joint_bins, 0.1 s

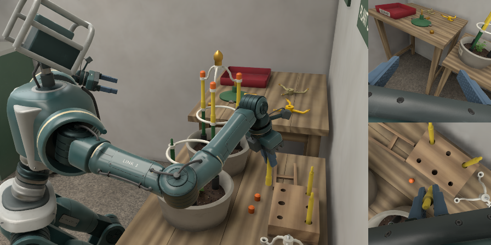R joints 74 54 -52 83 -110 93 16, 580 -374 211, 36 3 -93, 10 -100 1, 13. L joints -18 30 70 142 -93 83 -18, 320 401 265, 91 -23 -35, -28 -96 -9, 110. Torso joints 260. Base. Camera -28 -1110 776, 37 83 -42, 90 -43 -4

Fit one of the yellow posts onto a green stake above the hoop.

133 132 131 141 131 139 143 0 128 128 128 128 128 128 128 255 128 128 128 128
